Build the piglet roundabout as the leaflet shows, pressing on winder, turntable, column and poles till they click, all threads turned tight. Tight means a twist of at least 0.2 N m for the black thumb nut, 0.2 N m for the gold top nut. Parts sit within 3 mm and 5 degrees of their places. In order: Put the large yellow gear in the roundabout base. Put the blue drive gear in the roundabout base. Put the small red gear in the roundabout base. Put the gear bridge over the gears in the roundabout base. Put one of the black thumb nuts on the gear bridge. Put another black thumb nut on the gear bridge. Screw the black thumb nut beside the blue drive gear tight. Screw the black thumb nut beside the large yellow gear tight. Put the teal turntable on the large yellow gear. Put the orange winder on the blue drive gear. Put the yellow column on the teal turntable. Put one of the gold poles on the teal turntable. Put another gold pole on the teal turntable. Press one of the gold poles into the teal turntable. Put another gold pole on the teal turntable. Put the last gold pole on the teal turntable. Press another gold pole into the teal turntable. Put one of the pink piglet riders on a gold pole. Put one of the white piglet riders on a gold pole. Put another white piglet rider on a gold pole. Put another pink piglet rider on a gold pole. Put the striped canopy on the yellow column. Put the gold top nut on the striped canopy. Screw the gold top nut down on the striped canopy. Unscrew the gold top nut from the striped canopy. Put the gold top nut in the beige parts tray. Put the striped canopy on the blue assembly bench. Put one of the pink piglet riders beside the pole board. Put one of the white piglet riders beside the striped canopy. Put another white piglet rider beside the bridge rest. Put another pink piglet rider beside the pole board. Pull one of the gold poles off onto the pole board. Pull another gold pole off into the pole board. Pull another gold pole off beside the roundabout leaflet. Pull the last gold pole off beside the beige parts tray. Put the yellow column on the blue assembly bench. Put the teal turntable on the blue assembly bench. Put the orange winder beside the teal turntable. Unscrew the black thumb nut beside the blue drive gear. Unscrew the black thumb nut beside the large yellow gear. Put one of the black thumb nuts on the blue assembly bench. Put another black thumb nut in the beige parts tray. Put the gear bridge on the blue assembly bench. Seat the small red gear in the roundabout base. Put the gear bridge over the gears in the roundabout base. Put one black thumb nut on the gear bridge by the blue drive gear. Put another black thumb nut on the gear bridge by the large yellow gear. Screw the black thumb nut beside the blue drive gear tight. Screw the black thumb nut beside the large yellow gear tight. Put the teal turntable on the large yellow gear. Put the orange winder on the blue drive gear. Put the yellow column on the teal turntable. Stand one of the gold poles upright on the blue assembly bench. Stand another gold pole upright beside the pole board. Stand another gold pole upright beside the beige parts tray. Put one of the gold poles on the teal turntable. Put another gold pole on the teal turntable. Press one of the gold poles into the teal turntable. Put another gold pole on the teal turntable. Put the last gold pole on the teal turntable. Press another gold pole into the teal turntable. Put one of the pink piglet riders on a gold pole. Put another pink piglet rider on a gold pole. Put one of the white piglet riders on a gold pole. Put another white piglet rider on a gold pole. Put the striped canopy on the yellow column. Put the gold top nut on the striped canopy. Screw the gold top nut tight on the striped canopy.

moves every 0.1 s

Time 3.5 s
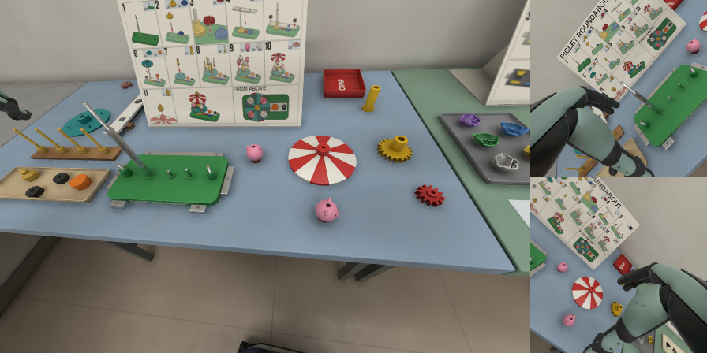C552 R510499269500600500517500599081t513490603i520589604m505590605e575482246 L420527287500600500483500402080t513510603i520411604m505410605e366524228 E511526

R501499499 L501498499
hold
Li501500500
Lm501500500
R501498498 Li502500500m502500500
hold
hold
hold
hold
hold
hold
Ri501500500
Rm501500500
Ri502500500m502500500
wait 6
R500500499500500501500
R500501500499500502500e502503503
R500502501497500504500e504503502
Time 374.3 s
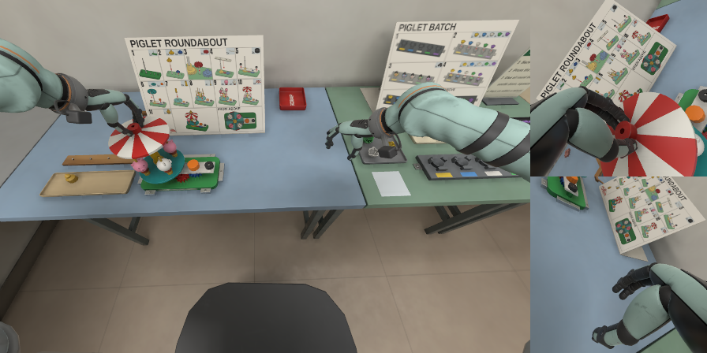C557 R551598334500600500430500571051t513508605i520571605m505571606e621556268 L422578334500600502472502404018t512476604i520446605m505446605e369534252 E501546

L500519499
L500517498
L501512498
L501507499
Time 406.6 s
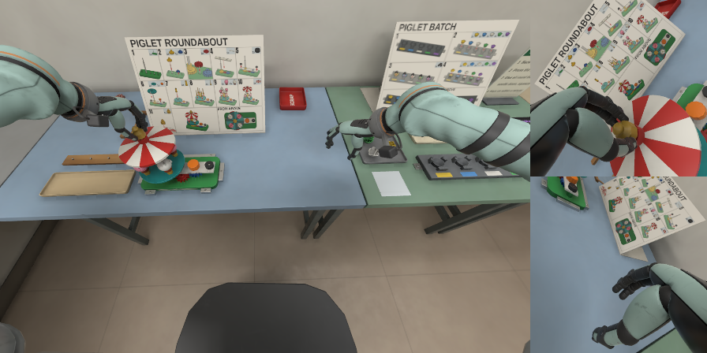C557 R551598334500600500430500571051t513508605i520571605m505571606e622556268 L422581334499600499473499404019t513475604i520443605m505443605e369540254 E501546

L501498499501554499500
L501498499500554499500
L501498499500554500500
L501498499500555500500
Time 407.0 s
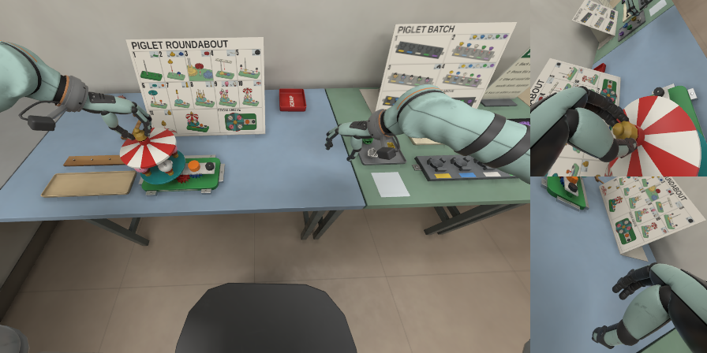C557 R551599334500600500430501571051t513508605i520571605m505571606e622556268 L422582334500600500411500454019t513476604i520444605m505444605e371550260 E501546

L502498498500551500500
L502498498500532500500
L502498498500512501500
hold
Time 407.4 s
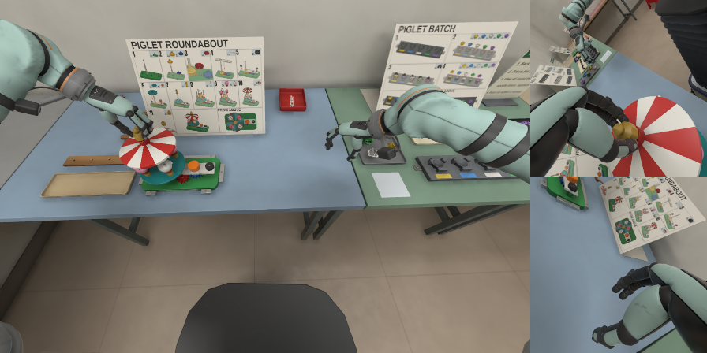C557 R551599334500600500430501571051t513508605i520571605m505571606e622556268 L422582334502600500400502502019t513477604i520445605m505445605e377554269 E501546

hold
L501498498500497501500t500490497i500503499m500504498
L501498498500490501500t500496500i500501500m500501500
L501498498500473501500t500501500i500499500m500499500
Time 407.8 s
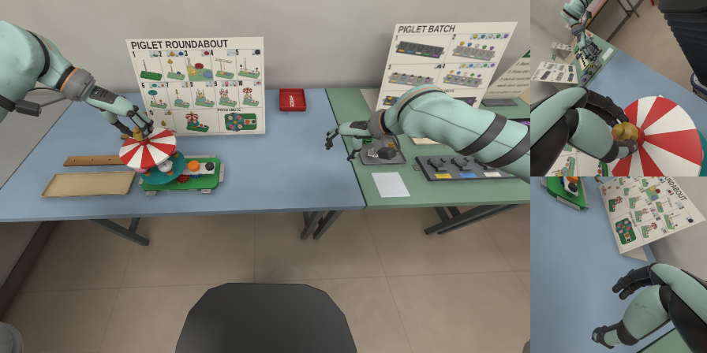C557 R551599334500600500430501571051t513508605i520571605m505571606e622556268 L422582334501600500400501495020t512478604i520445605m505445605e376554268 E501546

L501498498500456501500t501501500i500498500m500499500
L500498498500448501500t501501500i500498500m500498500
L500498498500447501500t501501500i500497500m500497500
L500499499501447500500t501502500m500497500
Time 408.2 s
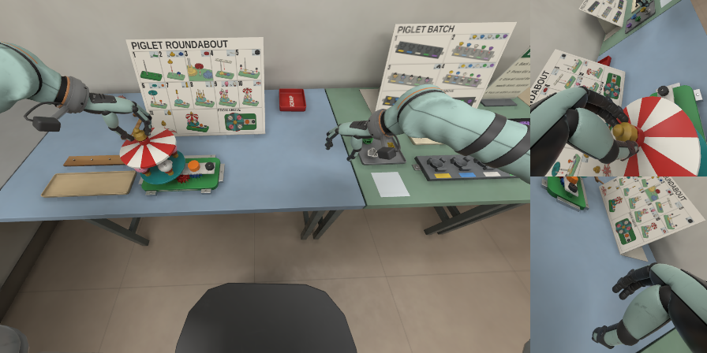C557 R551599334500600500430500571051t513508605i520571605m505571606e621556268 L422582334499600499429499430025t512480605i520442605m505441605e370546256 E501546

L500499499501447500500
L501498499501447500500t500502500m500498500
L500498500501446501500i500499500
L500498500501446501500
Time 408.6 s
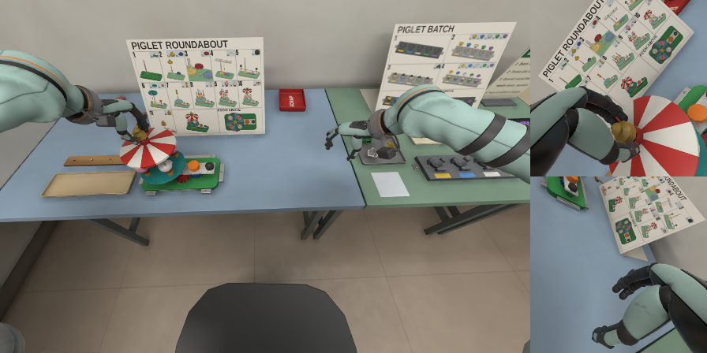C557 R551599334500600500430500571051t513508605i520571605m505571606e621556268 L422583334500600498501498400029t513482605i520441605m505439605e370541257 E501546

L500497500502446501500i500499500
L500497499501446501500
L500497499501451502500
L501496500501470503500
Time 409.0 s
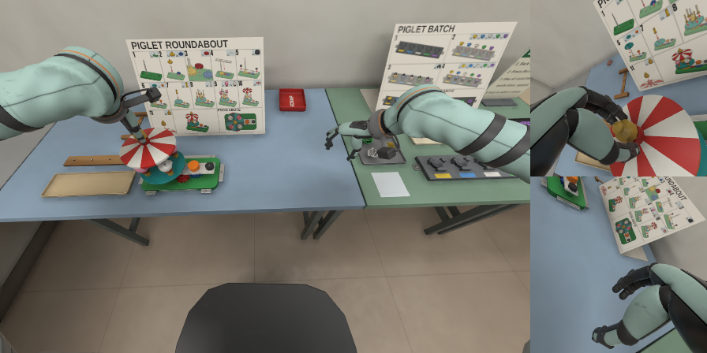C557 R551599334500600500430501571051t513508605i520571605m505571606e621556268 L422583334501600499572498430030t513482605i520440605m505439605e378540272 E501546

L500496500501489502500
L499497499
hold
hold
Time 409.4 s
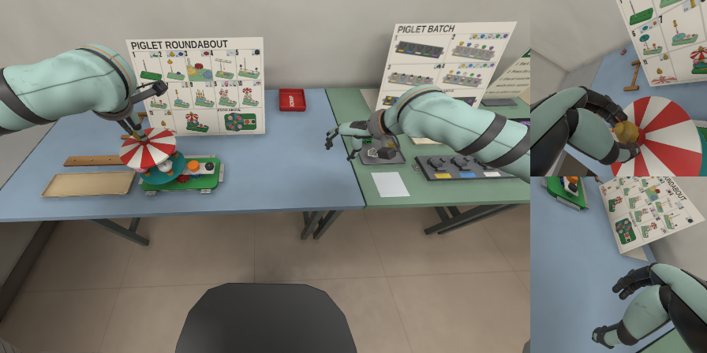C557 R551599334500600500430500571051t513508605i520571605m505571606e621556268 L422582334500600500578500438030t513482605i520440605m505439605e380539275 E501546

hold
Lt500495500i500504500m500505500
L501499499
Lt500495500i500504500m500505500
Lt500499500i500499500m501500500
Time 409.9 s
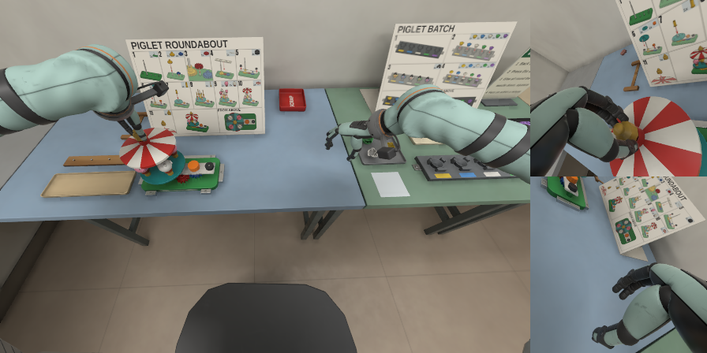C557 R551599334500600500430500571051t513508605i520571605m505571606e621556268 L422582334500600500578500438021t513476604i520443605m505443605e380539275 E501546

Lt500495499i500501500m500502499
Lt501490497i499504499m500505498
Lt501487496i499506498m500507497
Lt501489497
Lt501488497i499506499m500508498
Lt500493498i500504500m500505499
L500499499500512500500
L500499499500534500500t500492498
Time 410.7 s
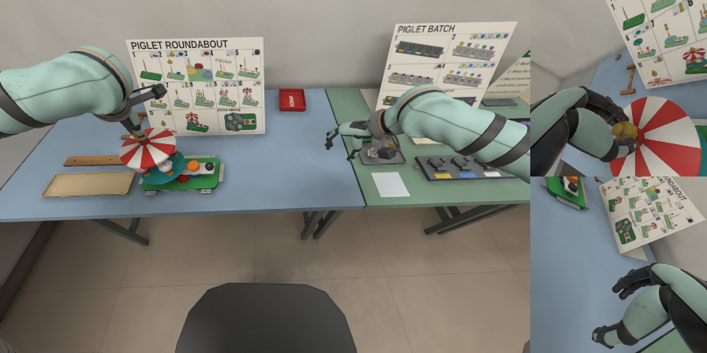C557 R551599334500600500430500571051t513508605i520571605m505571606e621556268 L422582334500600499568500427020t513476604i520444605m506443605e379540273 E501546

L500499498500549500500
L499499498500554500500t501490498i499504499m500506498
L500499499500555500500t501489497i499505499m499507498e483503465
L501499499500555499500t500488497
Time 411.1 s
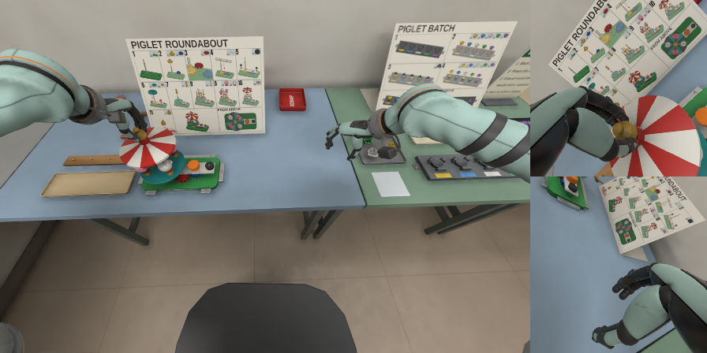C557 R551599334500600500430500571051t513508605i520571605m505571606e621556268 L423582334499600499494499400020t513476604i520443605m505443605e371542258 E501546

L501499499500555499500i499506498
L500499500501555499500t500489497
L500499500500554499500
L501498499500554499500
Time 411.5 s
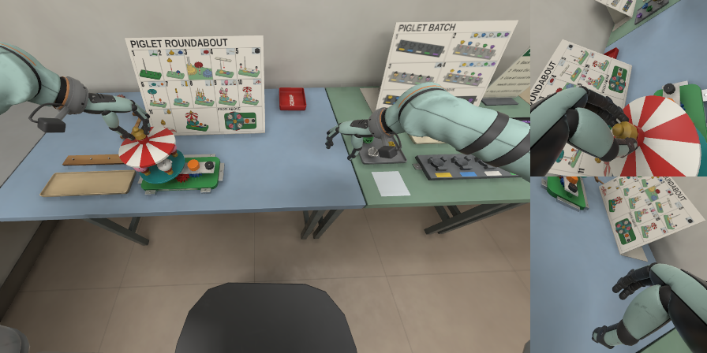C557 R551598334500600500430500571051t513508605i520571605m505571606e621556268 L422582334499600500422499437019t513476604i520444605m504444605e369546256 E501546

L501499499500554499500
L501499499500555499500
L502498499500543500500
L502498499500520500500
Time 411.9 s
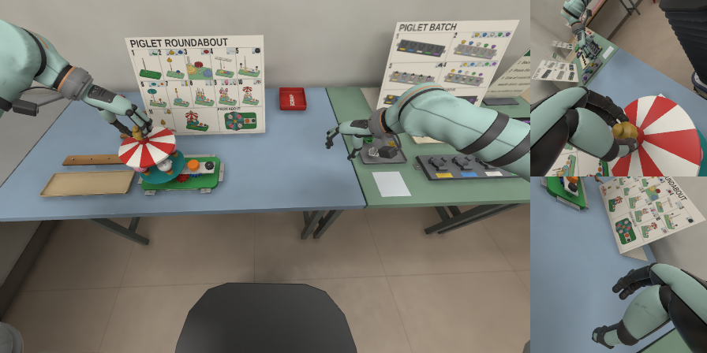C557 R551598334500600500430501571051t513508605i520571605m505571606e622556268 L422582334501600501400501500019t514477604i520444605m504444605e376553268 E501546

L502498499499505501500
hold
Lt498487496m501505498
L502498499500498500500t499493498i500502499m500503499
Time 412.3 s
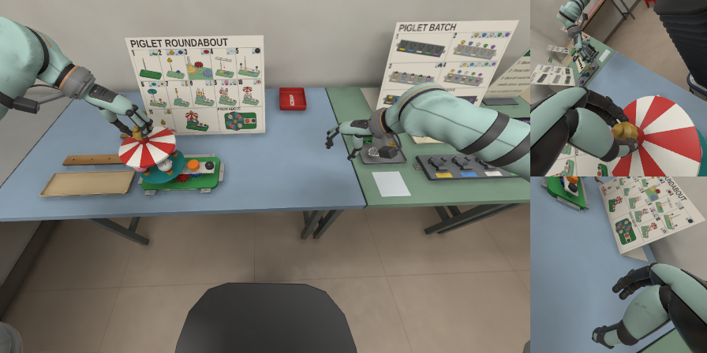C557 R551598334500600500430500571051t513508605i520571605m505571606e622556268 L422582334500600500400500501020t514477604i520445605m505445605e377553270 E501546

L502498498500496500500t501500500i500499500m499500500
L501498498500483500500t500501500m499499500
L501499499499464501500t500501500i500498500m500498500
L501499498500451501500t500501500i500497500m500497500
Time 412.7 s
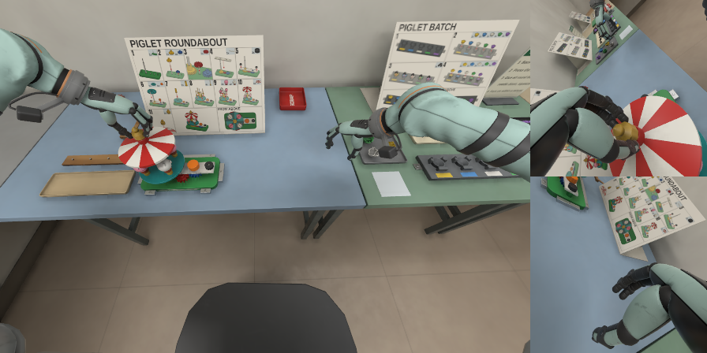C557 R551598334500600500430500571051t513508605i520571605m505571606e621556268 L422582334499600499407499464024t513480605i520443605m504443605e373552264 E501546

L500498498501447500500t501502500i500497500m500497500
L500498498501447499500t501502500m500497500
L501499499501447499500t500502500
L501498499501447500500m501499500
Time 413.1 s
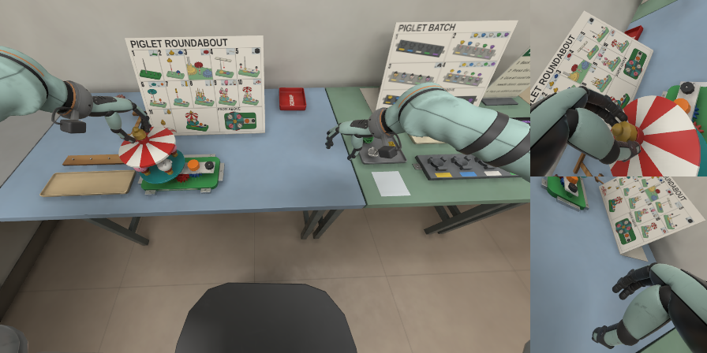C557 R551598334500600500430500571051t513508605i520571605m505571606e621556268 L422582334499600499462499408029t514481605i520440605m504440605e369541254 E501546

L501498499501447500500t499501500i500499501m501499500
L501498500501446500500
L500498500501446500500
L500498500501446501500
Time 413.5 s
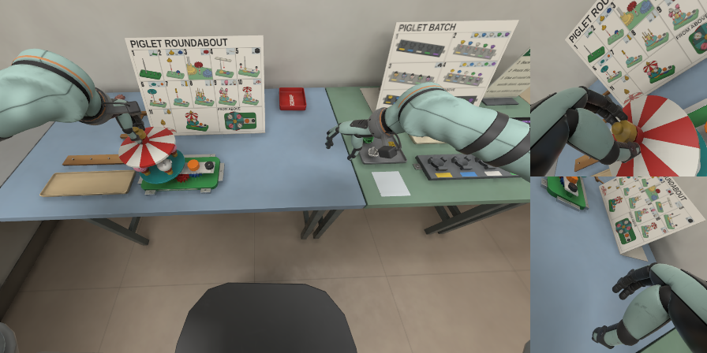C557 R551598334500600500430501571051t513508605i520571605m505571606e621556268 L422582334501600499541499409030t513482605i520439606m505439605e372541262 E501546

L500497500500447501500
L501496500501459502500
L501496500501481503500
hold
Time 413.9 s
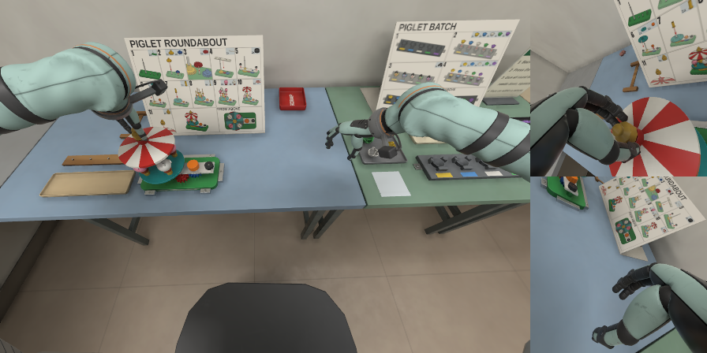C557 R550598334500600500430500571051t513508605i520571605m505571606e621556268 L422582334500600500578500437030t513482605i520439606m505439605e380539274 E501546

L499498498500499501500
hold
hold
L500499499500500499500t499494500i500506500m500505500
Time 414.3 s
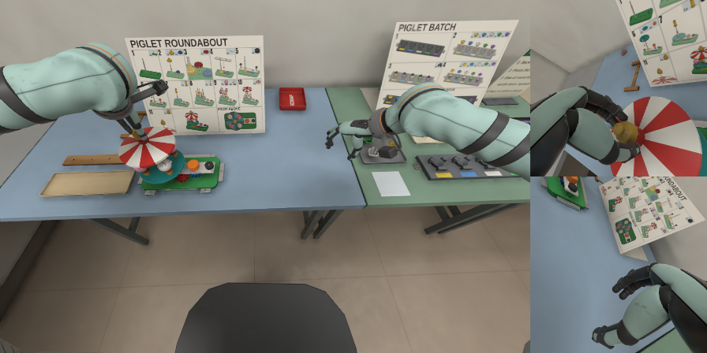C557 R551598334500600500430500571051t513508605i520571605m505571606e621556268 L422582334499600500578501438030t513482605i520440606m505439605e380539275 E501546

hold
L500499499500500499500m500505500
L500499499500504500500t500499499i500502499m500500499
L500499498500523500500t501494498i499504498m500502499
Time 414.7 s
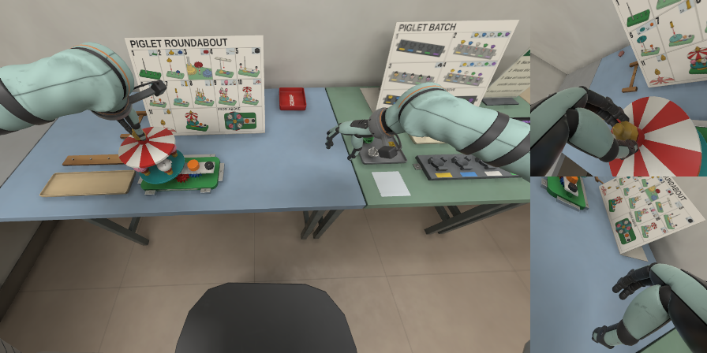C557 R551598334500600500430500571051t513508605i520571605m505571606e621556268 L422582334500600500573500432023t513478604i520443606m505443605e380539274 E501546

L500499498499543499500t501488497i499507498m500504498
L500498498500552500500t501487497i499508498m500506498
L500498498501555500500
L500498499501555499500i499509498
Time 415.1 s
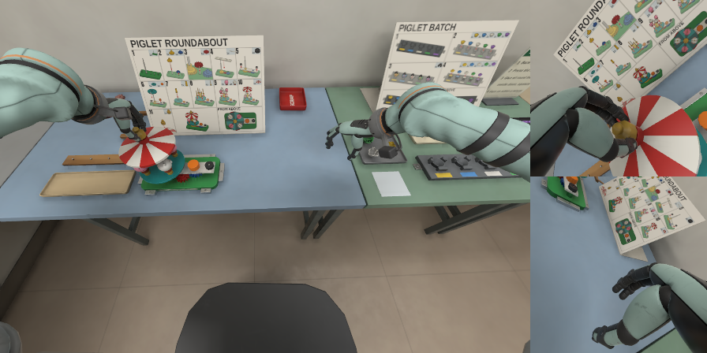C557 R551598334500600500430500571051t513508605i520571605m505571606e622556268 L423582334500600498504498400020t513476604i520443605m505443605e371542260 E501546

L501498499500555499500e492504480
L501498499500555500500
L501498499501554499500
L501498499501554499500
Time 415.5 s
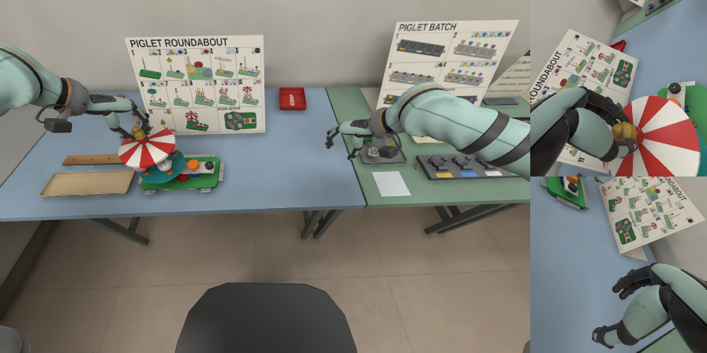C557 R551598334500600500430500571051t513508605i520571605m505571606e622556268 L422582334500600499430499429020t513477604i520444605m505444605e369545255 E501546

L501498499500554499500
L501498499500555500500
L502498499500552500500
L502498499500532501500
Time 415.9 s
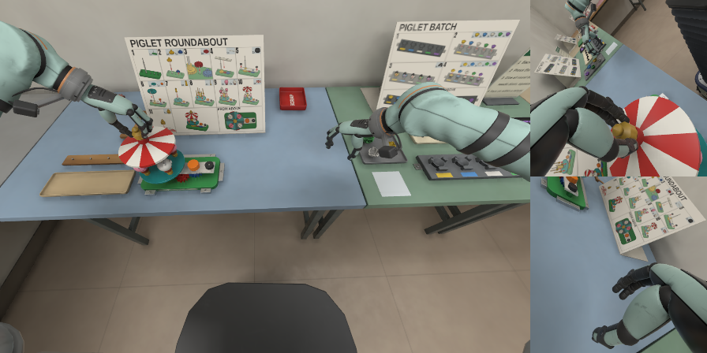C557 R551598334500600500430501571051t513508605i520571605m505571606e622556268 L422582334501600500400501497020t514477605i520445605m505445604e376554267 E501546

L502498499500511501500
L501498498
hold
Lt499490497i499504498m500502499
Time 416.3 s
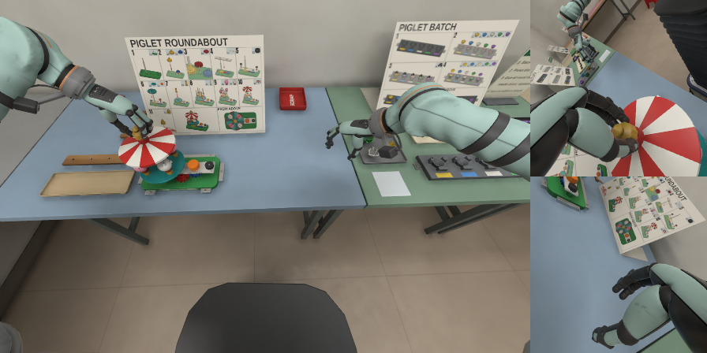C557 R551598334500600500430500571051t513508605i520571605m505571606e622556268 L422582334501600500400501502020t514477605i520445605m505445604e377554270 E501546

L501498498500497501500t500497499i500501500m500501500
L501498498500491501500t500501500i500499500m500499500
L501498499500473501500i500499500m500499500
L501498499500456501500t501501500i500498500m500498500
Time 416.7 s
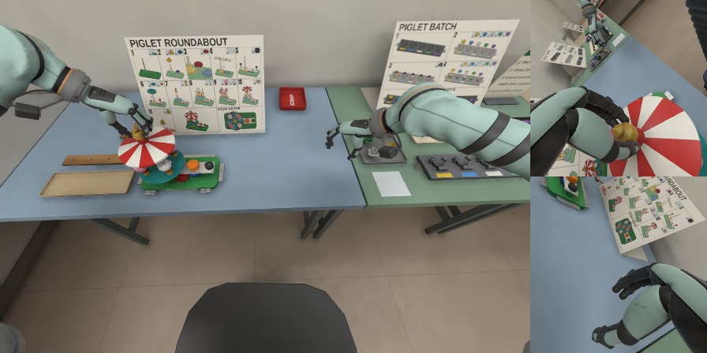C557 R551598333500600500430500571051t513508605i520571605m505571606e621556268 L422582334499600499404499473023t513480605i520444605m505444604e374553265 E501546

L500498498500448501500t501501500i500497500m500497500
L500499498501447500500t501503500i500496500m500496500
L500499499501447500500t500503500
L501499499501447500500i500497500
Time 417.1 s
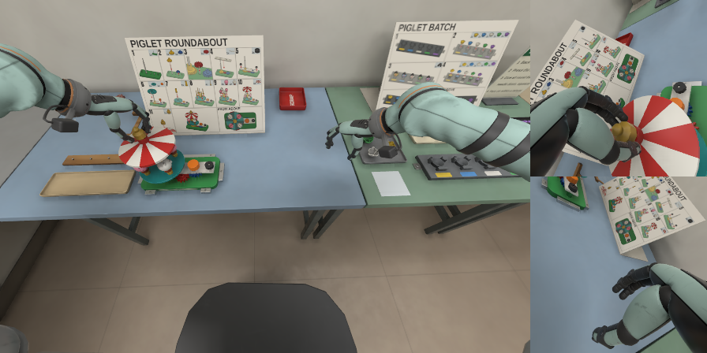C557 R551598334500600500430500571051t513508605i520571605m505571606e622556268 L422582334499600498453498412029t514482605i520440605m505440604e369543254 E501546

L501498499501447500500t499501500
L500497499501447500500t499500500i500499500m500500501
L500498500501446500500
L500498500501446501500
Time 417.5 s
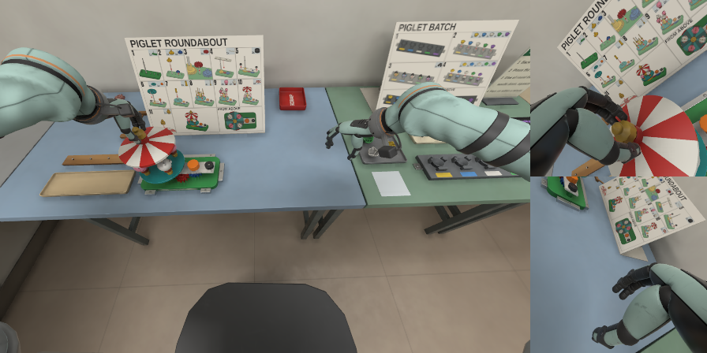C557 R551598334500600500430500571051t513508605i520571605m505571606e621556268 L423582334502600498532498405031t513483605i520439605m505439605e371541260 E501546

L500497499501447502500
L500497500501451502500m501500500
L501496500501469502500
L500496500501489502500
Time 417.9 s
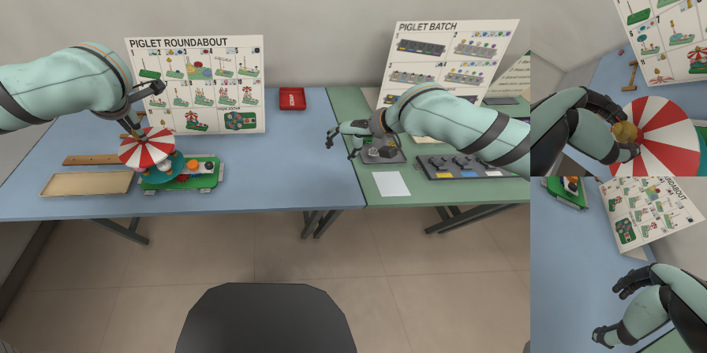C557 R550598334500600500430500571051t513508605i520571605m505571606e621556268 L422582334501600500578499437031t513483605i520439605m506440605e379539274 E501546

hold
hold
L500499498t500497500i500503500m500503500
L500499498500500501500t500494500i500505500m500505500
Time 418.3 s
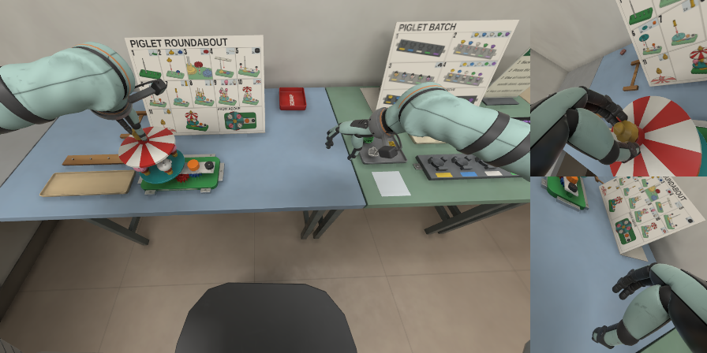C557 R551598334500600500430500571051t513508605i520571605m505571606e621556268 L422582334500600500578500438028t513481605i520440605m506441605e380539274 E501546

L500499499m500505500
L500499499500504500500t500497500m500502500
L500499498500523500500t500497499m500502499
L500499498499543500500t500492498i499504499m499504498
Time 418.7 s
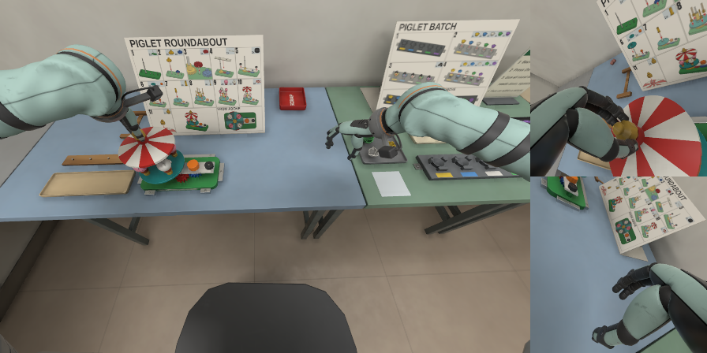C557 R551598334500600500430500571051t513508605i520571605m505571606e621556268 L422582333500600499561500421022t513477604i520442606m506443605e377540271 E501546

L500499498500552500500t501488496i499506498m499506497
L501498498501554499500
L501498499500555499500t500489497i499508498m500507498e486501468
L501498499500555500500m501508498
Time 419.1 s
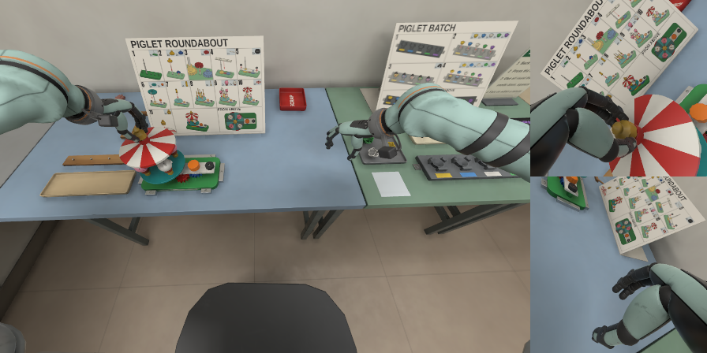C557 R551599334500600500430500571051t513508605i520571605m505571606e622556268 L422583334499600499483499401019t513475604i520443605m504443605e370542256 E501546

L501498499501554499500
L501498499500554499500
L501498499500554499500
L501498498500555499500
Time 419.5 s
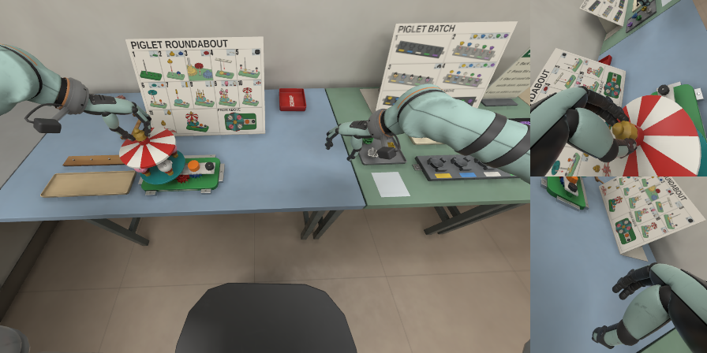C557 R551599334500600500430501571051t513508605i520571605m505571606e622556268 L422583334500600500416500445019t512476604i520444605m505444605e370548257 E501546

L501498498500555500500
L502498498500551500500
L502497498501531500500
L501497498501511501500
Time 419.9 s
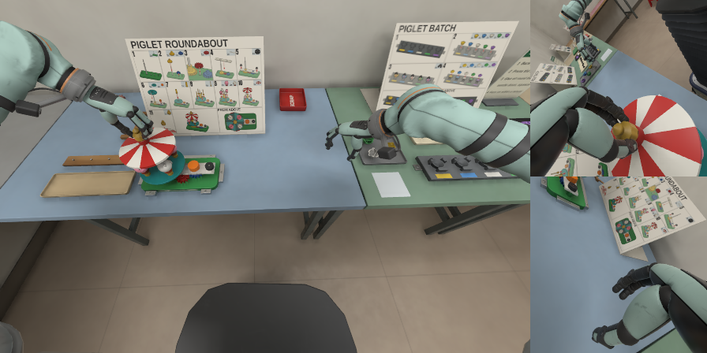C557 R551599334500600500430501571051t513508605i520571605m505571606e621556267 L422583334501600501400501501019t512477604i520445605m505445605e376554268 E501546

L501498497
Lt502487496i499505499m500506498
Lt502490497i499503499m500504498
L501498498499497501500t501496500i500501500m500501500
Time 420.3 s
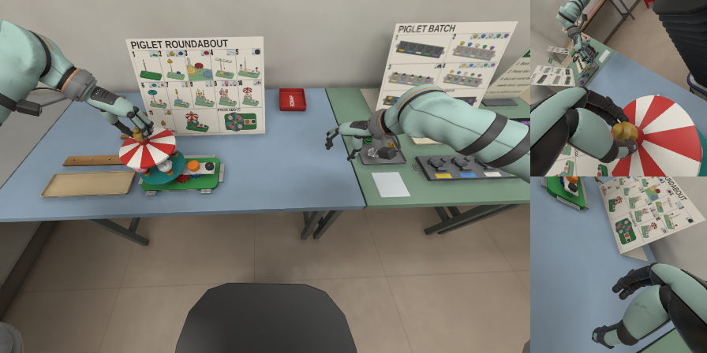C557 R551599334500600500430501571051t513508605i520571605m505571606e622556268 L422583334501600500400501502020t512477604i520445605m505445605e377554269 E501546

L501497497499490501500t500501500i500499500m500499500
L501498497500473501500i500498500m500499500
L500499498500456501500t501501500i500498500m500498500
L499498498501448500500t501501500i500497500m500497500
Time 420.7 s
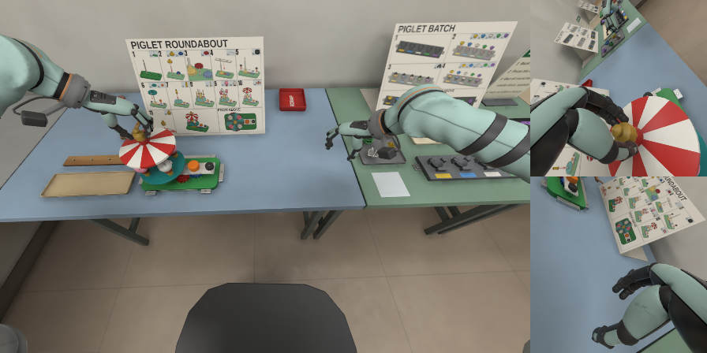C557 R551599334500600500430500571051t513508605i520571605m505571606e621556268 L422583334499600499411499455024t512480605i520443605m505442605e372552262 E501546

L500498499501446500500t501503500i500497500m500496500
L501498499501446500500e494477483
L501499499501447500500
L501498499501446500500i500499500
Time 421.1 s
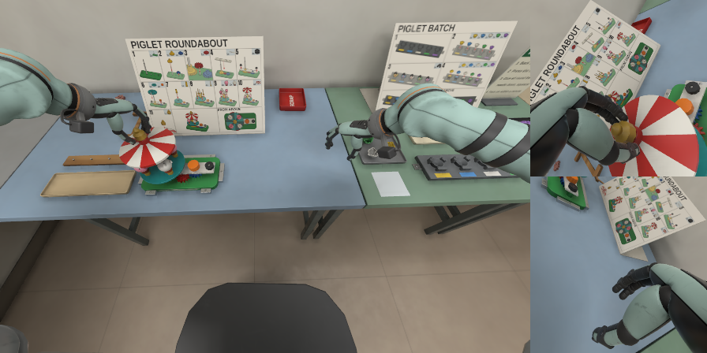C557 R551599334500600500430500571051t513508605i520571605m505571606e621556268 L422583334500600498471498404030t512482604i520440605m505439605e369542254 E501546

L500497499501446500500
L500497499502446500500i500499500
L501498499502446501500
L501498500501447501500
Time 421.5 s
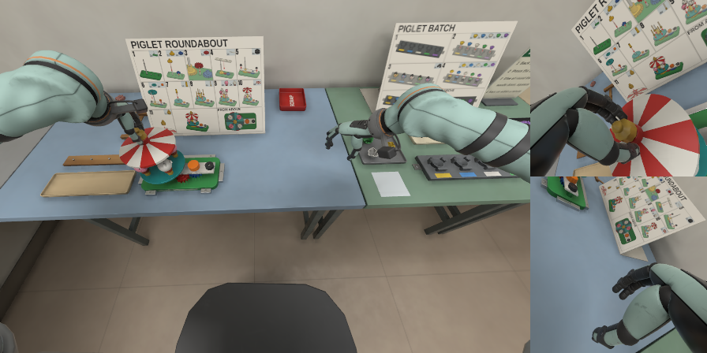C557 R551599334500600500430501571051t513508605i520571605m505571606e621556268 L422583333501600499550498413031t512482604i520439605m505439605e373542264 E501546

L500497500501451502500
L500496500501469502500
hold
L500498498501498501500
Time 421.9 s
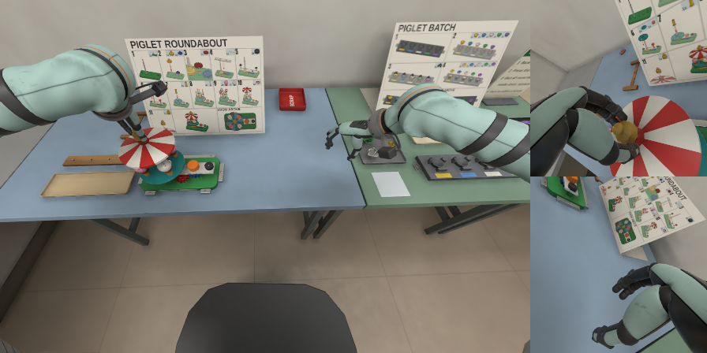C557 R550599334500600500430500571051t513508605i520571605m505571606e621556268 L422582334500600500578500437031t512483604i520439605m505439605e380539274 E501546

hold
hold
L500498500t500497500i500502500m500503500
L500498500499500500500t500495500i500504500m500505500
